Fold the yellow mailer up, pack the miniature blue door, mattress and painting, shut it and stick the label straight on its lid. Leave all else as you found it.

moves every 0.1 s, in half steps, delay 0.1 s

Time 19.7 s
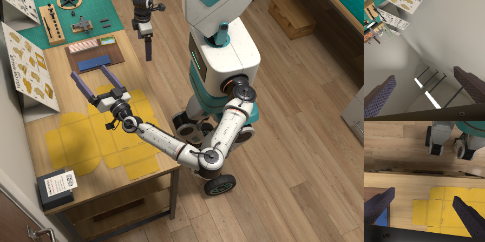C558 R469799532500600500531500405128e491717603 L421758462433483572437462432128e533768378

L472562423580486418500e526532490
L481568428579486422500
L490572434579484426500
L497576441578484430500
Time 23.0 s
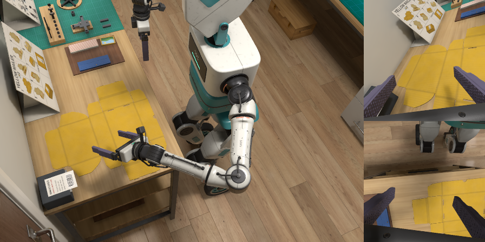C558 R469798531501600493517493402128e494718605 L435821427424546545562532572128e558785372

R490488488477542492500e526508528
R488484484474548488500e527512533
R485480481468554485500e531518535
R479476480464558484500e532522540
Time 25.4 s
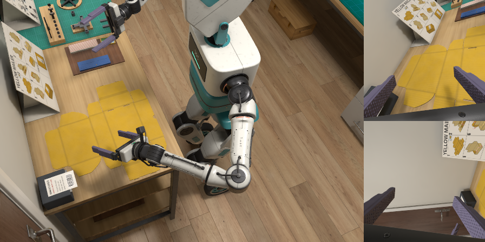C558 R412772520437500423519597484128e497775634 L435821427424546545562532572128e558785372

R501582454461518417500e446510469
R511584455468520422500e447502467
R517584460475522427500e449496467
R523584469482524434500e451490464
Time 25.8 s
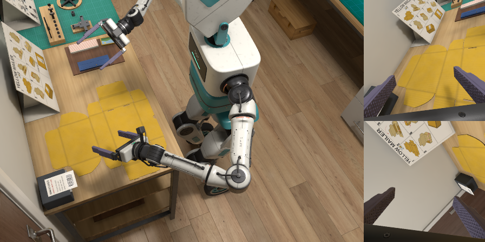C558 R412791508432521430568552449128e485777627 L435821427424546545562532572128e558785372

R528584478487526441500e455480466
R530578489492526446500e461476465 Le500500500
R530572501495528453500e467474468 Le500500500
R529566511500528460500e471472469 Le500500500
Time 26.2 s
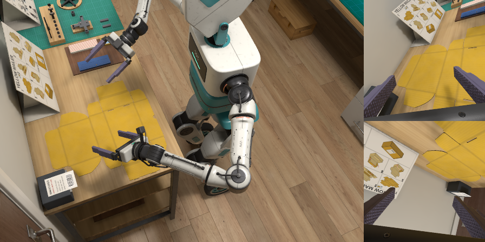C558 R419809504433545441571515431128e475774619 L435821427424546545562532572128e558785372

R524558516503528466500e473474469
R523550522504528472500e476472470
R520542528505526479500e482472475
R516534529505524483500e487476482
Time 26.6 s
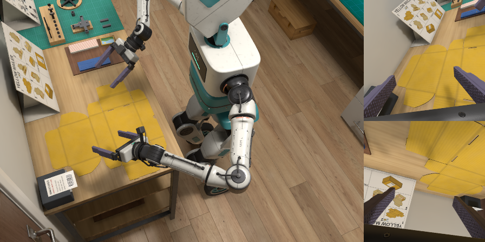C558 R424821509435562456556501417128e470768613 L435821427424546545562532572128e558785372

R512528528504520486500e491478482
R508522524506518491500e490482486
R507514519505514493500e492484487
R506510515505510495500e494488489
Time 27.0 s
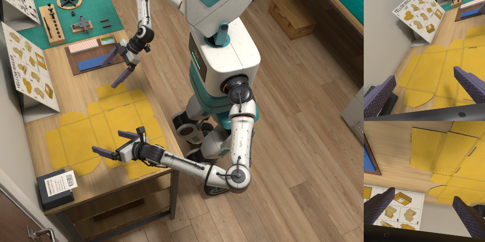C558 R426826514435568467544499410128e467763609 L435821427424546545562532572128e558785372

R502506511502506498500e497492493
Re499498496
hold
R500500500
hold
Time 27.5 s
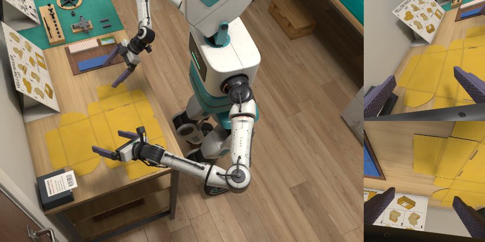C558 R427828516435570472539500408128e466761608 L435821427424546545562532572128e558785372

R500500498 L498500500500500500497
R518510464500502502500 L465520492506500489500
R542524418497502508500 L417548485515502472496
R549530396496500510500e435524364 L397560483516502466500
R548528402496500510500e449522364 L407556487513500470500
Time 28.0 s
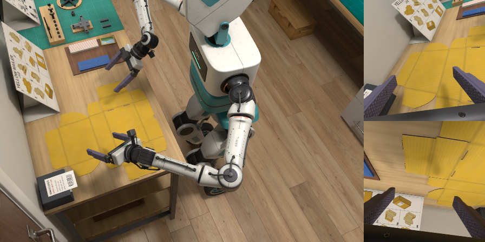C558 R431830508433568472539500408128e460763597 L426826425429551548565522573124e547788375

R547522412494500509500e468530371 L419550487511498471500
R547524412494500509500e482540374 L437566490508498475500
R545528408497498508500e494542373 L453586492506498477500
R542544416497498508500 L471570493505498483500
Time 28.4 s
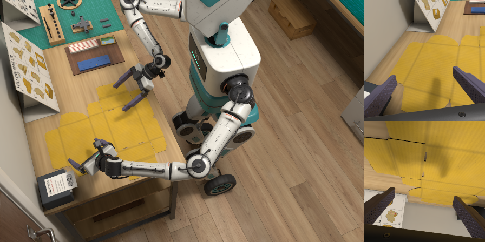C558 R441835490428563471538500407128e452770567 L410837423441560554568502573124e523793387

R533576432497500508500e516566403 L491548492
R519584455497500506500e516562436 L502538488501496492500
R507556479e510538473
R501534496
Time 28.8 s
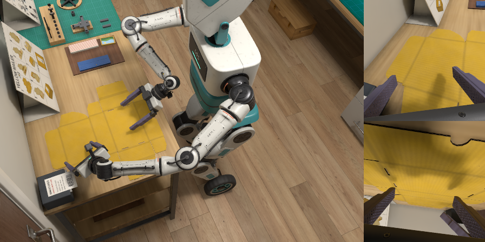C558 R449848473424558469538500407128e454783545 L404845423445563555568496573123e515795394

R500524500
R498520500
R498518500
R500520502
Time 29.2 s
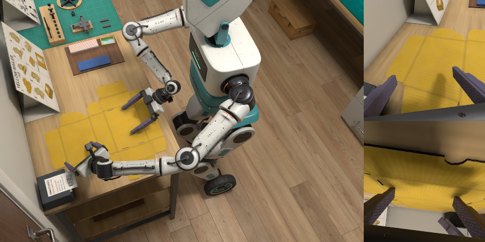C558 R450854472424557469538500407128e455786544 L404845423445564554568497573123e515795394

hold
hold
R500522502 L506542487
R500524502 L506558487
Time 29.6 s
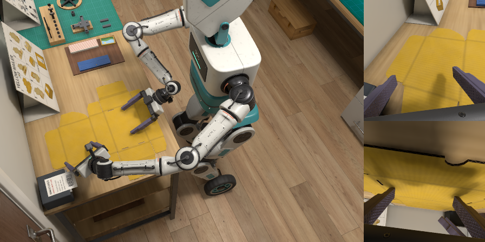C558 R449854471423555468538500408128e455787544 L404845423445564554568497573123e515795394

L508566487
L512568488
L518562491
L525558496
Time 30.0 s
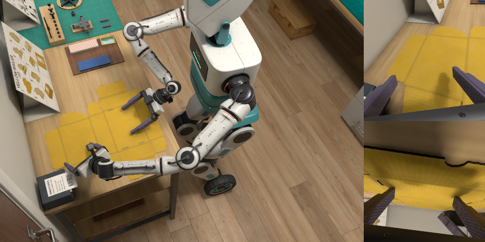C558 R450854472423555468538500408128e455787544 L403848423442563552568502573123e515796395

L529556499
L530554501
L525548496
L519540493
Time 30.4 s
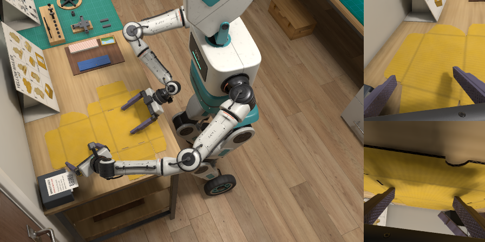C558 R449854471422554468538500408128e455787544 L405849425443564552569502572124e516797393

L518526491
L518512491
L518490489
L520466489
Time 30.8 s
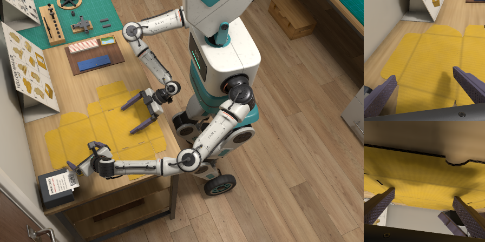C558 R449854471422554468538500408128e455787544 L406848426446565554570499572125e516796393

L521444495
L521428507e527466468
L526428512e529462468
L532430515502502498500
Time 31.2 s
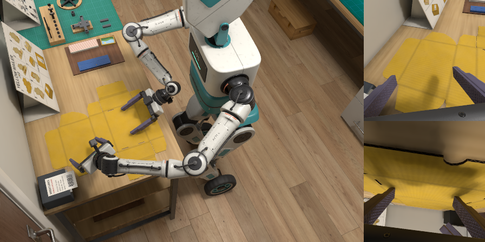C558 R449854471423555468538500408128e455787544 L410839425446564555567494574124e522791387

L542436513502510498500
L541450509500514500500
L502498498500502500500
L459550489502490498500
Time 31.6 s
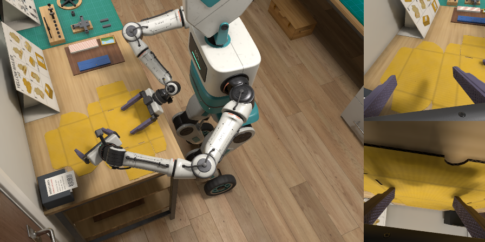C558 R449854471423555468538500408128e455787544 L419822428449564557571493570124e528785382

L446580485502490498500
L450582482500496500500
L455580481
L458572483
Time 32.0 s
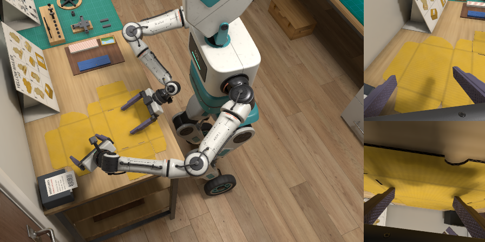C558 R449854471423555468538500408128e455787544 L410836425447564555567492574124e521791388

L473544490
hold
L499516492
hold
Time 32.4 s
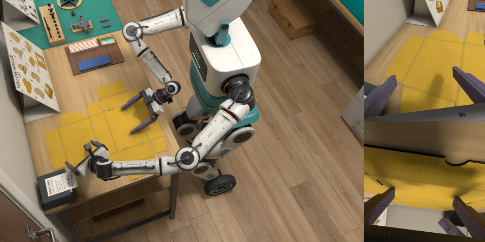C558 R449854471423555468538500408128e455787544 L405844423446564555568494573124e515795394

L499518492
L500540488
L502564486
L506572485
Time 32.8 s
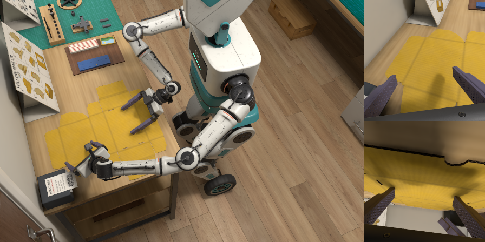C558 R449854471423555468538500408128e455787544 L404845423445563554568496573123e515795394

L510570487
L516564490e498514510
L523558496e504512503
L526556500
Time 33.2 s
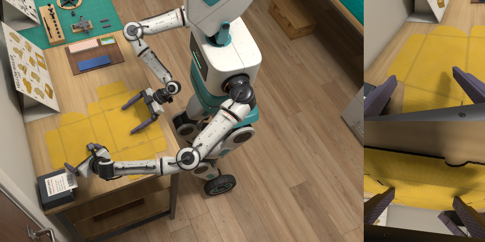C558 R450854472423555468538500408128e455787544 L403848423442563552568502573124e515797395

L528552500
L527548498
L521540493
L518528491
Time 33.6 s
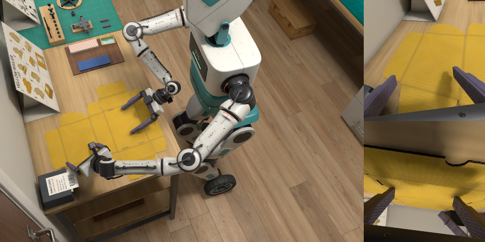C558 R449854471423555468538500408128e455787544 L405849425444564552569502572124e516796393

L516512490
L518490491
L520466489
L522448491
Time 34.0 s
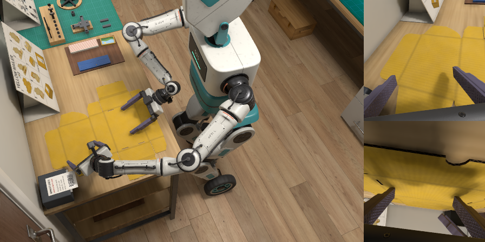C558 R449854471423555468538500408128e455787544 L407847426447565554570497571124e517795392

L521426509
L528428515e534464467
L532430515
L541434513502510500500
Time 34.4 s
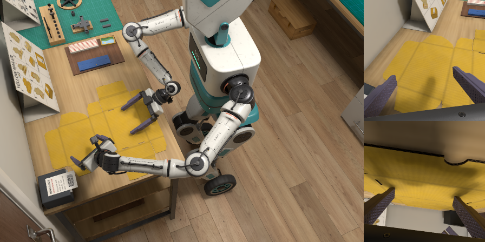C558 R449854471423555468538500408128e455787544 L412835425446564555567493574124e524789385

L541450509500516500500
L502500498500504498500
L459552489502490498500
L446578485502490498500
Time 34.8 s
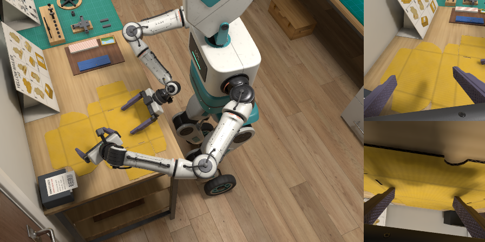C558 R449854471423555468538500408128e455787544 L418823427449564557570493571124e527785382

L450582482500496500500
L454580482
R503524505 L458572483
L474544488
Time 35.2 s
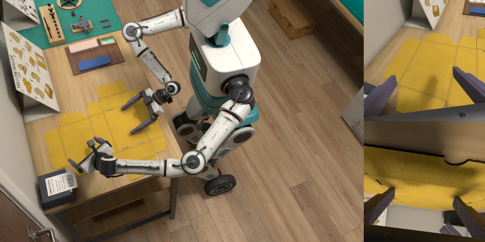C558 R449854471423555468538500408128e455787544 L408840424447564556567492573124e518793390

hold
hold
hold
L500540490
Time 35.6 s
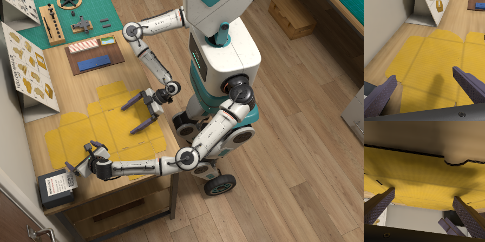C558 R449854471423555468538500408128e455787544 L404844423446564555568494573123e515795394

L502564486
L506572485
L510570487
L515564492e499514508
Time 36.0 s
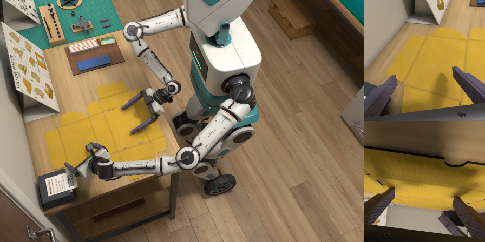C558 R450854472423555468538500408128e455787544 L403847423444563553568499573122e515797395

L523560496
L527558498
L528554500
L527548498
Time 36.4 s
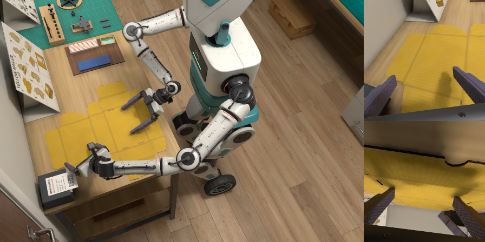C558 R449854471423555468538500408128e455787544 L404848424443564552569503573125e516796394

L521540493
L517526493
L517510493
L518488491
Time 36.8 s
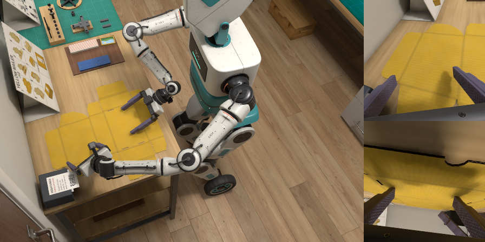C558 R449854471422555468538500408128e455787544 L405849425445565553570500572125e516796393

L520466491
L519446493
L522430504
L526426512e531464469
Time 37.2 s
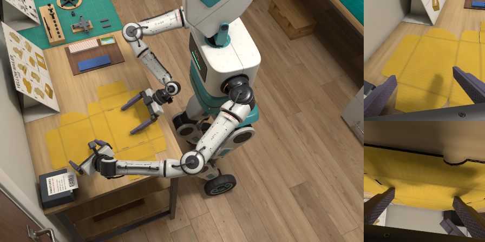C558 R449854471423555468538500408128e455787543 L409841424447565554568494573124e520793389

L532428515e529462470
L542434513502508500500e528470474
L543450509502516500500
L502500500500504498500
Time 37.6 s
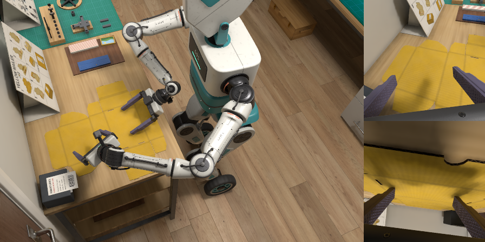C558 R449854471423555468538500408128e455787544 L416827427446564555567493574124e527785382

L459552491500490498500
L446578485
L450582482500496500500
L454580482
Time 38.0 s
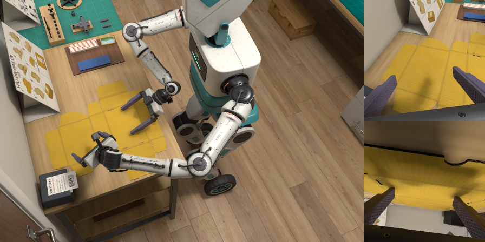C558 R449854471423555468538500408128e455787544 L413832426447564556568493573124e523789385

L458572483
L474544488
hold
L499512492
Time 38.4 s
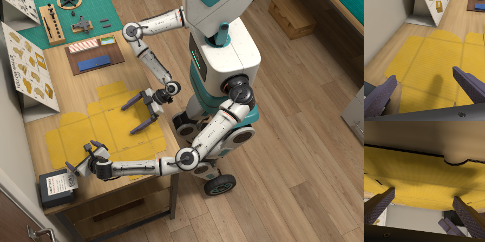C558 R449854471423555468538500408128e455787544 L405844423447564555568493573123e515794394

hold
R501522504 L503506496
R501510504 L515490505502498498500
R501492508504498490477 L533476511500500500490
